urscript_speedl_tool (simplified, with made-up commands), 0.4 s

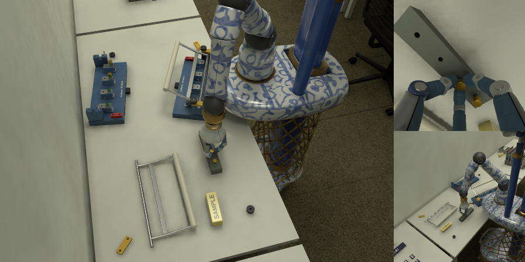R 52 1106 788, 0 100 0, 57 0 -82, 11, tips 0 -12 147, 12 8 147, -13 8 146. Base. Camera 1158, 0 78 62, 100 0 0

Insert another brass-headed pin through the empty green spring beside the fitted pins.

speedl(in_tool([0.000, 0.000, -0.030, 0.00, 0.00, 0.00]), a=5)
rq_move(255)
set_thumb([0.000, 0.007, -0.006])
set_index([-0.008, -0.005, -0.008])
set_middle([0.007, -0.005, -0.008])
set_base([0.000, 0.000, 0.000])
